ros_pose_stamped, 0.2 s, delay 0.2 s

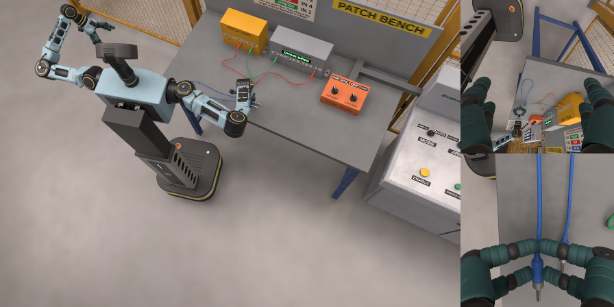R 239 -454 939, 1 0 -100, 99 -13 1, 0, tips 19 -6 109, 19 8 109, -19 12 109, -19 -12 109. L 364 332 1204, 2 -52 -85, 100 4 0, 112, tips 19 66 131, 19 -66 131, -19 -66 131, -19 66 131. Base. Camera -591 -777 2659, 29 19 -94, 24 -96 -12
right_pose: {position: {x: 0.2394, y: -0.4539, z: 0.9395}, orientation: {x: 0.752, y: 0.659, z: 0.001, w: 0.003}}
right_gripper: {position: 0.0000}
right_thumb: {thumb_x: 0.0186, thumb_y: -0.0059, thumb_z: 0.1095}
right_index: {index_x: 0.0186, index_y: 0.0077, index_z: 0.1092}
right_middle: {middle_x: -0.0186, middle_y: 0.0123, middle_z: 0.1087}
right_ring: {ring_x: -0.0186, ring_y: -0.0116, ring_z: 0.1086}
left_pose: {position: {x: 0.3640, y: 0.3316, z: 1.2036}, orientation: {x: 0.665, y: 0.695, z: -0.189, w: 0.195}}
left_gripper: {position: 0.1117}
left_thumb: {thumb_x: 0.0186, thumb_y: 0.0661, thumb_z: 0.1311}
left_index: {index_x: 0.0186, index_y: -0.0661, index_z: 0.1311}
left_middle: {middle_x: -0.0186, middle_y: -0.0660, middle_z: 0.1311}
left_ring: {ring_x: -0.0186, ring_y: 0.0661, ring_z: 0.1310}
base: {forward: 0.0000, left: 0.0000, turn_left: 0.000}

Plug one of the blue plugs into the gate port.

right_pose: {position: {x: 0.2411, y: -0.4514, z: 0.9486}, orientation: {x: 0.743, y: 0.669, z: 0.000, w: 0.002}}
right_thumb: {thumb_x: 0.0186, thumb_y: -0.0004, thumb_z: 0.1058}
right_index: {index_x: 0.0186, index_y: -0.0004, index_z: 0.1036}
right_middle: {middle_x: -0.0186, middle_y: 0.0047, middle_z: 0.1041}
right_ring: {ring_x: -0.0186, ring_y: -0.0042, ring_z: 0.1040}
left_pose: {position: {x: 0.3644, y: 0.3314, z: 1.2036}, orientation: {x: 0.665, y: 0.696, z: -0.189, w: 0.195}}
left_thumb: {thumb_x: 0.0186, thumb_y: 0.0661, thumb_z: 0.1310}
left_index: {index_x: 0.0186, index_y: -0.0661, index_z: 0.1310}
left_middle: {middle_x: -0.0186, middle_y: -0.0661, middle_z: 0.1310}
left_ring: {ring_x: -0.0186, ring_y: 0.0662, ring_z: 0.1310}
base: {forward: 0.0001, left: -0.0002, turn_left: 0.000}
